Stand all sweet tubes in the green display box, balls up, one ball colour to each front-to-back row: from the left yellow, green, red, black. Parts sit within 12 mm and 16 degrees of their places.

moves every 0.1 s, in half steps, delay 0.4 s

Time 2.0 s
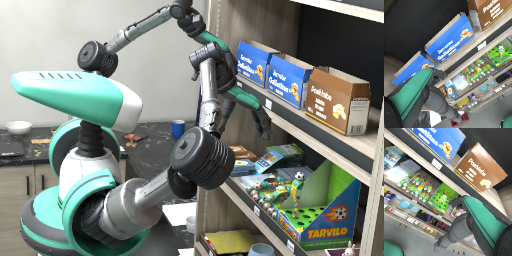C518 R537615605499600499596501529096t515488623i521606624m504606625r487607622l472604602e511600519 L522595677500600500404500471096t515512623i521394624m504394625r487393622l472396602e435593702

hold
B495500500
B484500500
B474500500
B473500500
R479494494 B483500500
B492505502
B496515505
B495526509
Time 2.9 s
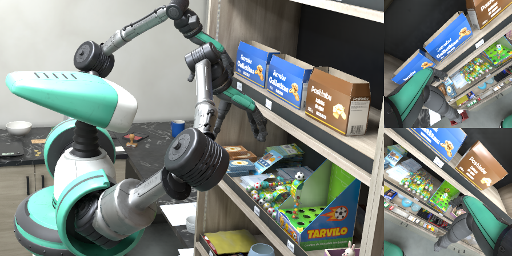C518 R532616604499600499596501529096t515488623i521606624m504606625r487607622l472604602e506600517 L518596676500600499404500471096t515512623i521394624m504394625r487393622l472396602e430593701

B494534512
B493536513
B493532512
B494523509
hold
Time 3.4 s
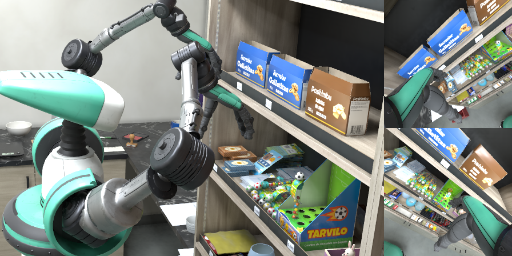C518 R526616609499600500595501530096t515488623i521606624m504606625r487607622l472604602e500600521 L511596680500600500405500469096t515512623i521394624m504394625r487393622l472396602e422593704

hold
hold
L515500490
hold
hold
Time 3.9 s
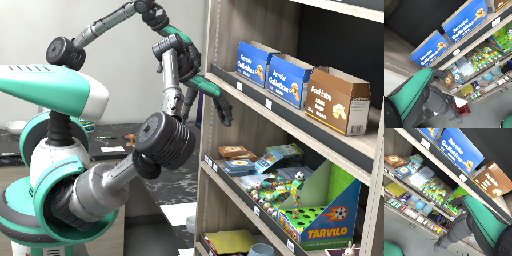C518 R515615625500600499594500533096t515488623i521606624m504606625r487607622l472604602e496600536 L497595696501600499406501467096t515512623i521394624m504394625r487393622l472396602e411593716

hold
hold
hold
hold
hold
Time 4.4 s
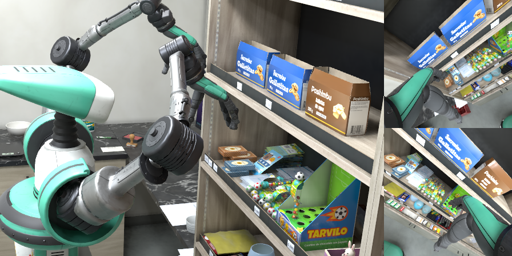C518 R517615624499600499594501533096t515488623i521606624m504606625r487607622l472604602e496600535 L500596695500600499406500467096t515512623i521394624m504394625r487393622l472396602e412593715

R499502503e506508504 L499504503
R494512505e520528508 L494514505e492508493
R495528504e529552515 L495528504e488518488
R500544500e532568516 L500542500e488532488
R505556497e532576516 L505554497e489542492
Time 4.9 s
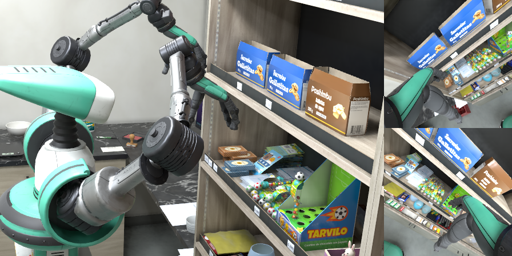C518 R518616623499600500594501533096t515488623i521606624m504606625r487607622l472604602e496600535 L501596694500600500406500467096t515512623i521394624m504394625r487393622l472396602e412593715

R505558497e528574513 L506556499e491544495
R503550501e522564514 L503550501e496542495
R499542503e517556512 L499542503e498542496
R496540502498500501500e515554513 L496540502e500542496
R498542501e517556512 L498542501e501542497
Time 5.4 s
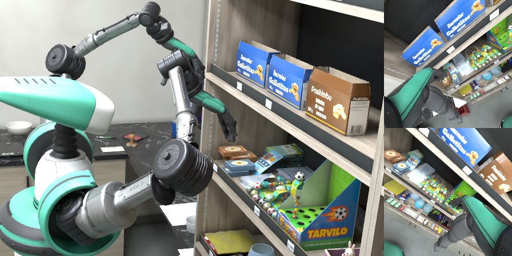C518 R518626623500600500594501533096t515488623i521606624m504606625r487607622l472604602e503613538 L500606694500600500406500467096t515512623i521394624m504394625r487393622l472396602e409599714

R502544499e519558511 L499544498e501542497
R502544499e517556512 L502542499e501542497
R499542498e518556514 L502540499e501542497
R497538499e519554515 L499538498e501542497
R497528499e515550517 L496528500e501538493
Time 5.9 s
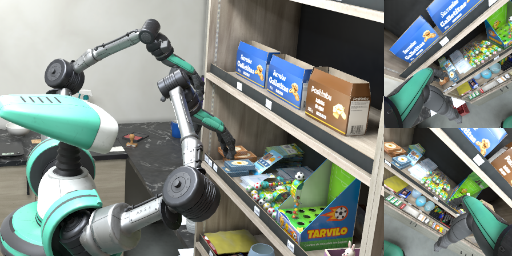C518 R518637624499600499594501533096t515488623i521606624m504606625r487607622l472604602e508628541 L500618695500600499406500467096t515512623i521394624m504394625r487393622l472396602e409610713

R497514499e511532514 L496514500e500524491
Re506514508
L496496497
hold
hold
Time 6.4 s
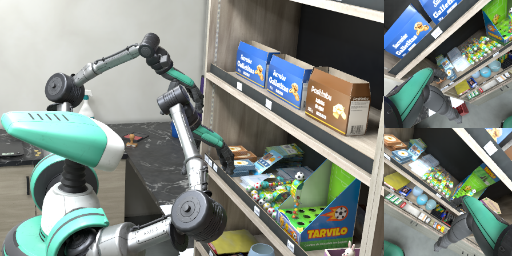C518 R518647623499600499594501533096t515488623i521606624m504606625r487607622l472604602e512642544 L500627694500600499406500467096t515512623i521394624m504394625r487393622l472396602e409621712

hold
R501502502
Ri499500500m500490500r500497501 L503502501
Ri497500500m500466493r500476499l501488505
Ri495500500m501445471r501442481l504457504
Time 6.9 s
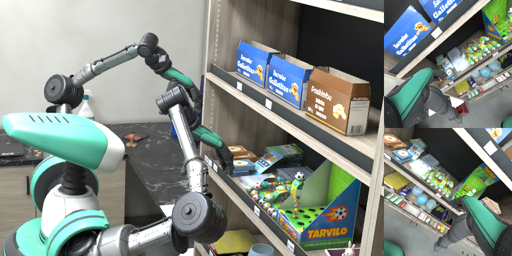C518 R517646623499600499594501533096t515488623i521606624m504606625r487607622l472604602e513644545 L499626694501600500406500467096t515512623i521394624m504394625r487393622l472396602e408622711

Ri495500500m502450457r502439455l507437481
Rm502472461r503460449l506449456
Rm501491479l503476456
Rm501498492l500498474
Rm500499494l500500494
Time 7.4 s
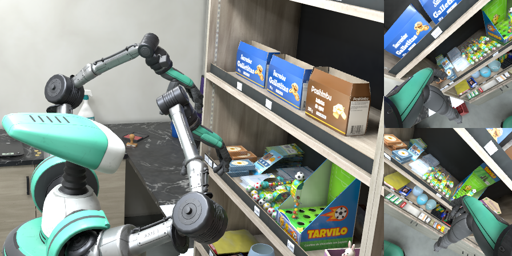C518 R517647623499600499594501533080t515488623i517605624m505560609r487564614l474576609e513644546 L500627694500600499406500467096t515512623i521394624m504394625r487393622l472396602e408622711

Rr500501496l500501497
Rm500500497
Rr500500498l501500498
R499500503502500499500r500500499l501500499
R499502507505500502500
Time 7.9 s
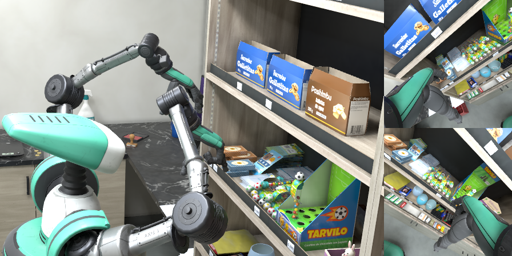C518 R517647623499600499594501533072t515488623i515605624m506543576r490539569l478538562e513644546 L500627694500600500406500467096t515512623i521394624m504394625r487393622l472396602e408622711

R500506513509498505500e500502496
R501508520512498510500e498502492
R499508525514498511500e498502492
R497508530520498515500e501506493
R495508536524498517500e501508488
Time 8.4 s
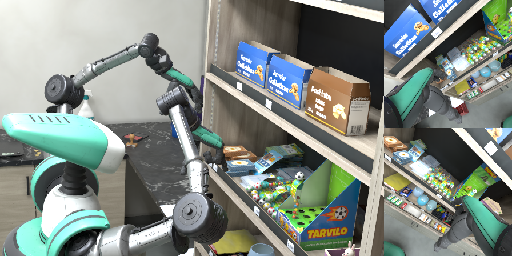C518 R517647624498600501594501533072t515488623i515605624m506543574r490540566l479539560e513644546 L500627694500600499406500467096t515512623i521394624m504394625r487393622l472396602e408622711

R493508541528498522500e500508487
R493506546530500525500e500508487
R492500548535500530500e499508485
R493496550538502533500e500512482
R494488552542504537500e499512480
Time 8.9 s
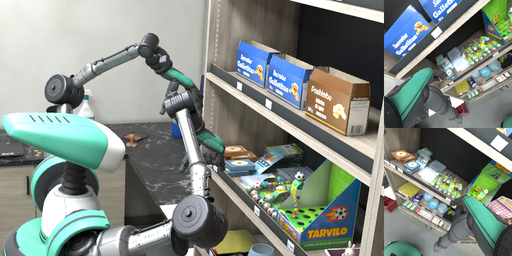C518 R516649633486598517593507536072t515488623i515605624m506543574r490540566l479539560e513645544 L500627694500600499406500467096t515512623i521394624m504394625r487393622l472396602e408622711

R497482553547506542500e499514480
R500472551550510547500e498514477
R505462547552512553500e498514477
R516450541557514557500e497514475
R527442533558518561500e499520474
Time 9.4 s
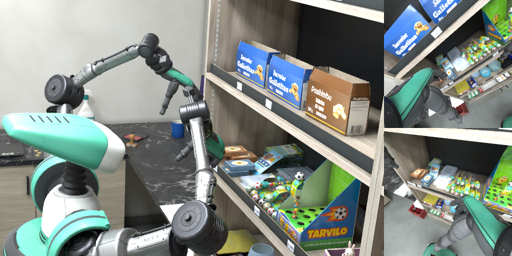C518 R513648647461580546590522539072t515488623i515605624m506543574r490540566l479539560e513647540 L500627694500600499406500467096t515512623i521394624m504394625r487393622l472396602e408622711

R544436523560520564500e497518475
R562428512564522567500e496520473
R581424497565526571500e493516472
R597426480567528574500e494518474
R603426466571528579500e495520476
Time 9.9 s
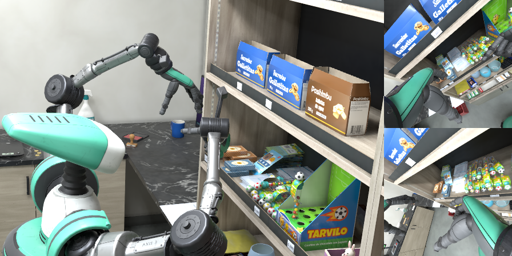C518 R516634659443526578579544543072t515488623i515605624m506543574r490540566l479539560e513650535 L500627694500600499406500467096t515512623i521394624m504394625r487393622l472396602e408622711

R597430457574522584500e498520481
R573432458575512595500
R543440466576498607500
R516454479579486617500
R506466484579484622500i504490505
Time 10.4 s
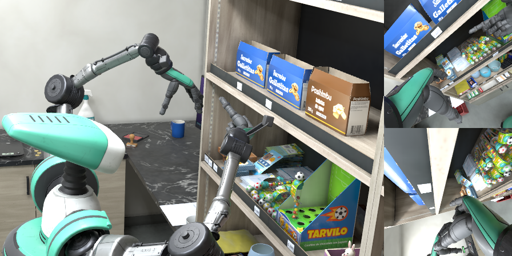C518 R538613656471447580555559559072t515488623i515605624m506543574r490540566l479539560e512655529 L500627694500600499406500467096t515512623i521394624m504394625r487393622l472396602e408622711

R504480485575486617500i504480510
R512492479563494603500i499472513
R524498466551504587500i495467514e508504512
R536500449537514571500i493463514e503504501
R542504431526518563500i491461514e498506492
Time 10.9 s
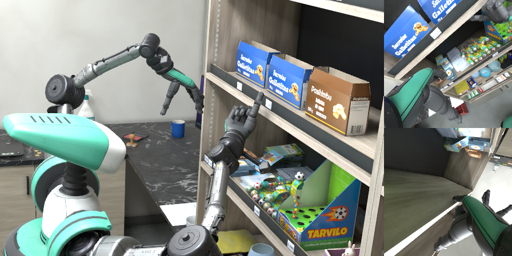C518 R551605647547420537497540592082t515488623i520626613m506543574r490540566l479539560e511655528 L501627693500600500406500467096t515512623i521394624m504394625r487393622l472396602e409622711

R539510425518516556500i489463510e493504486
R530520430515512553500t508499501i489469507e491508482
R520530441512508552500t515498501i490478503
R510536453507502552500t517500502i494491501
R499542465502498550500t512502501i496509498
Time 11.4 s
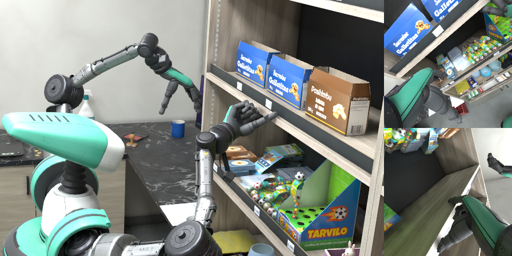C518 R558611639591462515487508599071t505489622i525607624m506543574r490540566l479539560e510654528 L499627695501600499406500467096t515512623i521394624m504394625r487393622l472396602e408622712

R481538474498494546500t501501500i500522496
R466534476496492542500t496501500i501522496
R460530477495490540500t495500500i503515497
R458528478495490536500
R460526482494488534500
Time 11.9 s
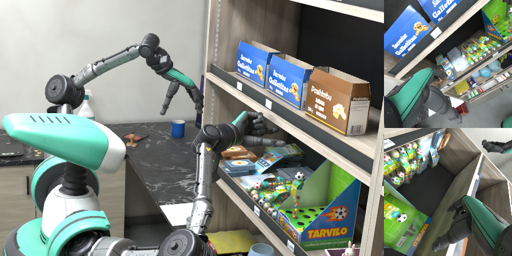C518 R561622625599504510490500599062t520488623i513586628m506544574r490540566l479539560e507655522 L500627694500600500406500467096t515512623i521394624m504394625r487393622l472396602e409622711

R459524484494488529500
R460520486495488527500
R459516489494488525500
R462512490494488521500
R466510490495490518500e491498491
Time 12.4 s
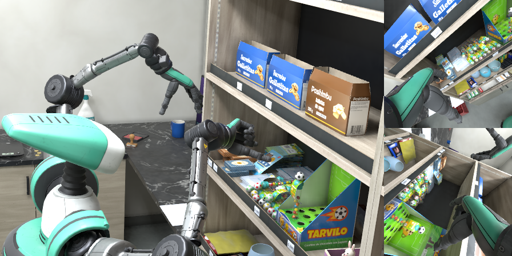C518 R551631620592536518481501598071t516488623i516605624m506544574r490540566l479539560e504656518 L500627694500600499406500467096t515512623i521394624m504394625r487393622l472396602e409622711

R471508492496492515500
R477504493497492512500
R482504495497494508500
R488504497498496505500
hold
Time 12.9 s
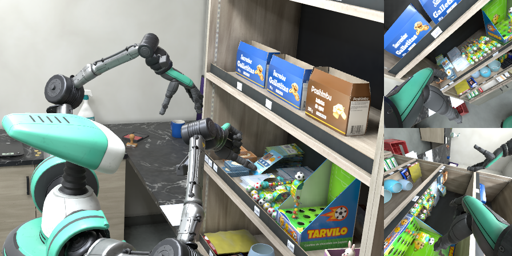C518 R541636617582553524471500596071t516488623i516605624m506544574r490540566l479539560e502657516 L500627694500600499406500467096t515512623i521394624m504394625r487393622l472396602e408622711

R497500499
hold
hold
hold
hold
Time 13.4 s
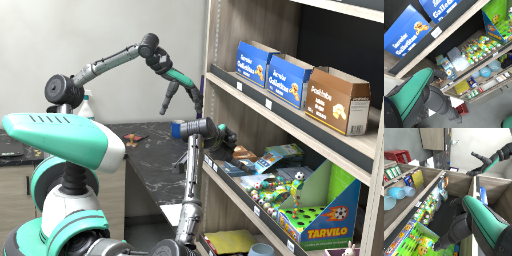C518 R537637616578557526468500595071t516488623i516605624m506544574r490540566l479539560e502657515 L500627694500600499406500467096t515512623i521394624m504394625r487393622l472396602e408622711

hold
R498498501
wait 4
R513500505t499507501i499493501 L508510503496502495500t500498501i500502501m500502500r500502500l500501501
R529500510t499512501i499487501 L516524506490504489500t500493501i500507501m500508500r500508500l500505503
R552500519t499515501i499484501 L528540511482506482500t500489501i500511501m500512500r500512500l500508504
R563500525t500513500i500486500 L536552516476510478500t500488500i500513500m500512500r500512500l500508504
R557500521t500512500i500487500e515492522 L542560518473512476500t500488500i500511500m500512500r500512500l501508504
R540500514t500514500i500487500 L542560518473510476500t500488500i500512500m500512500r500512500l501507503
R519498506502500499500t500514500i500487500 L540560514474510475500t500486500i500512500m500512500r500512500l501510502
Rt500511500i500489500 L539560512474510473500t500487500i500512500m500512500r500512500l500512501
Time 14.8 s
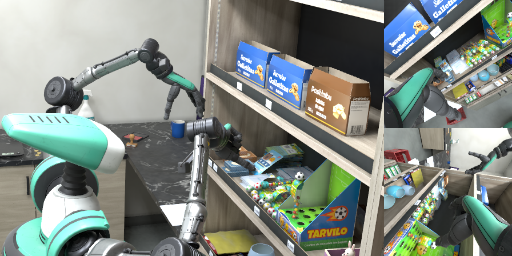C518 R542636618578557527467500595054t515499624i515593625m506544574r490540566l479539560e504656517 L503631695507600493405505469089t515505624i521402626m504401625r488401622l472400605e407626716

R499498498t500509500i500495500 L542562513474512473500t500489500i500512500m500512500r500512500l500511500
R499498498t500501500i500497500 L540558514474510475500t500491500i500512500m500512500r500512500l499511500
Rt500502500 L533548513480508481500t500491500i500512500m500512500r500512500l500511500
Rt501501500i501496500 L524534508484506485500t500491500i500513500m500512500r500512500l500512500
Rt501510498i501489498m500500498r500501498l500500498 L513518505t500490500i500511500m500512500r500512500l500512500
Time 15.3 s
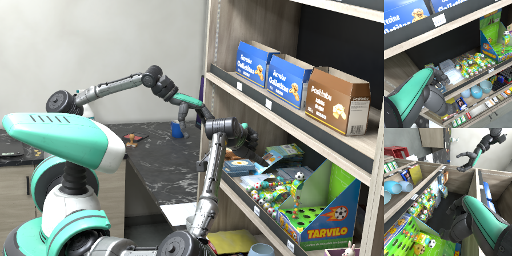C518 R551637622577557527467500595025t515519624i515573625m506543574r490540566l479539560e506655521 L515646697526592470405519476051t515486624i521421625m504419625r488419622l473415609e405642730

Rt500502500i500498500m499500500r500501500l499500500 Lt500490500i500506500m500505500r500505500l500511500
Ri500503500m500500501r500500501l500500501 Lt500493500m500502500r500505500l500506500
Ri499506501m500500501l500500501 Lt500493498i500506498m500503499l500504500
Lt500499500i500502500m500503500l500501500
L500500500t500497499i500502499m500501499
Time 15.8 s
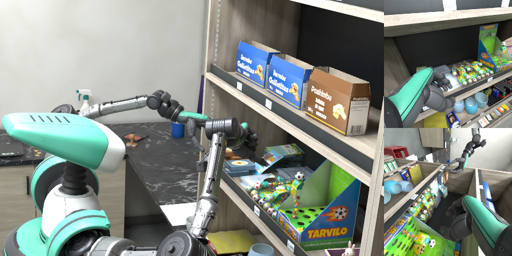C518 R551637622578557527467500595016t515524624i516567625m506543574r490540565l479539559e506655521 L522657699537581454407530478019t515472624i521439626m504438626r487438622l472433609e405654736

Lt500501501i500498501m500501500
Re511510508 Lt500496499i500502499m500502499
Re524526517 Lt501489496i500506498m500504499
Re532536525 Lt500499500i500501500m500499500
Re530536525 Lt500495499i500502500m500501500
